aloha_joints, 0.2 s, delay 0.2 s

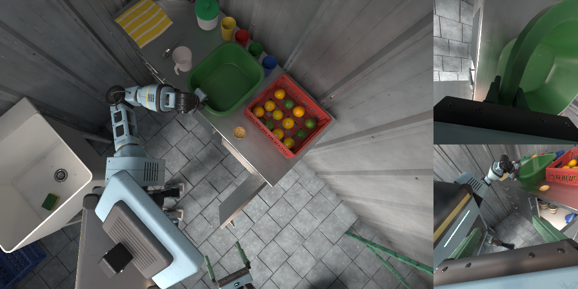R joints 92 24 -34 101 -58 89 -21, 410 -34 1179, -41 82 -40, 91 35 -23, 110. L joints -34 62 75 129 -116 93 144, 313 592 987, 32 33 -89, 62 64 46, 23. Torso joints 416. Camera 381 241 2016, 0 13 -99, 100 2 0
[-0.585, 1.089, 1.310, 2.252, -2.021, 1.624, 2.516, 0.21, 1.603, 0.418, -0.586, 1.770, -1.010, 1.547, -0.373, 1.00, 0.416]

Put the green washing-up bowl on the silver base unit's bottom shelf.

[-0.533, 1.100, 1.435, 2.203, -1.934, 1.694, 2.351, 0.00, 1.602, 0.420, -0.584, 1.771, -1.009, 1.547, -0.374, 1.00, 0.416]
